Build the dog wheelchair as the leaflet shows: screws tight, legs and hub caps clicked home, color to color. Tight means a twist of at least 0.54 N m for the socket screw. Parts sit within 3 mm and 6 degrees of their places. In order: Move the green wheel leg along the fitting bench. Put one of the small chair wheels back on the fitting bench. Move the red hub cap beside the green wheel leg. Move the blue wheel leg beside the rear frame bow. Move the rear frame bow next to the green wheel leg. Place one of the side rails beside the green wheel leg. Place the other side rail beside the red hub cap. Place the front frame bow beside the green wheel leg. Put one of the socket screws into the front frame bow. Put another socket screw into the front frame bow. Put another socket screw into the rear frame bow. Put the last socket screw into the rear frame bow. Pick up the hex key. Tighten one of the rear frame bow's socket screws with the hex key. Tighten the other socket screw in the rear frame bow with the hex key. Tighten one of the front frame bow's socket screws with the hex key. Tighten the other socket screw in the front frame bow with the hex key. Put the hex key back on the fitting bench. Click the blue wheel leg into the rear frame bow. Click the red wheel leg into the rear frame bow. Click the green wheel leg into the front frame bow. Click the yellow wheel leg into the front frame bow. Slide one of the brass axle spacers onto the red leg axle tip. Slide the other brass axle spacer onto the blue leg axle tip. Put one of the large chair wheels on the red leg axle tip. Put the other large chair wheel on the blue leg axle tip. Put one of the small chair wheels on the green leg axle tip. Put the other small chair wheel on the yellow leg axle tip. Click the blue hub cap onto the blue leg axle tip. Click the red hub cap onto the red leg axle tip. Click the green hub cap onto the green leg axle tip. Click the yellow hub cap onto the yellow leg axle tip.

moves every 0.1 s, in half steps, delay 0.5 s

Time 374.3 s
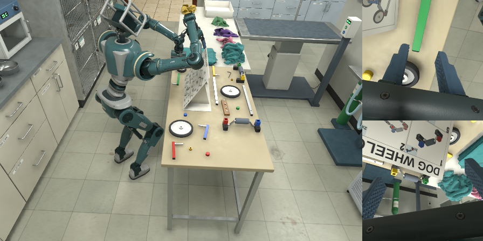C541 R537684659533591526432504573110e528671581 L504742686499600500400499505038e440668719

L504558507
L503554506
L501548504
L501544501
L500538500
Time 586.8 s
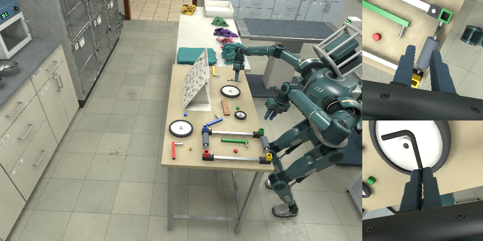C541 R611743639501591459522540589005e684696677 L626716513480597513594516529022e662666434

R504480418477440528500 L495492552526448489500
R505480419477440531500 L495490552527446488500
R505480419476440532500 L496490551528448486500
R505480419476442532500 L495490549529450483500e490490521
R507480421474444534500 L495492549530450482500e490492521
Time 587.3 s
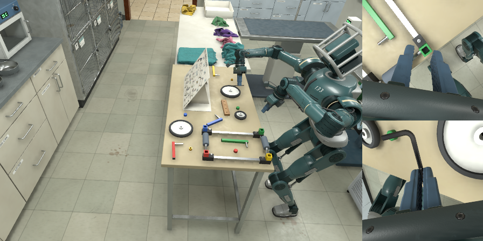C541 R613738620508584446466553578005e679698674 L625714526476595523572501570025e657662441

R507480421471446534500 L496490551529452481500e490492521
R507480418470444535500e459512470 L498490552529452478500
R505480419471446536500e459514467 L496490551530452476500
R505478422470450538500 L498492547529456475500
R507482427470454535500 L497492542526460478500
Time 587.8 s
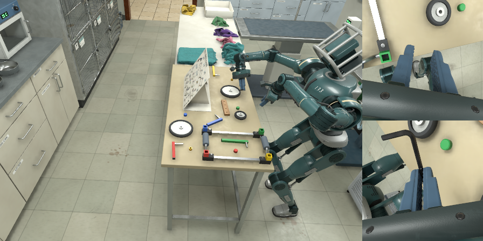C541 R614732596518573434415546527005e670702669 L623711541475590536525470592025e653660447

R505484434471458531500 L497492537523464481500
R505488448478468524500 L498494530519474485500
R502490465486478517500 L498496518511484489500
R502494482491488508500 L498498510506492494500
hold
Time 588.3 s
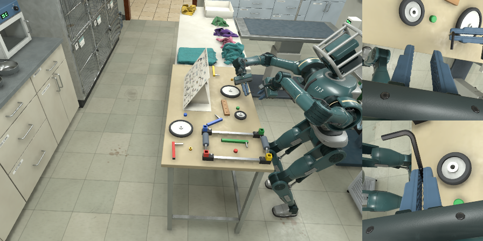C541 R616727575529561426405515474005e660707660 L622709554476584548478447582025e650659453

L500500500
hold
L500502500
L496514510
L491526520
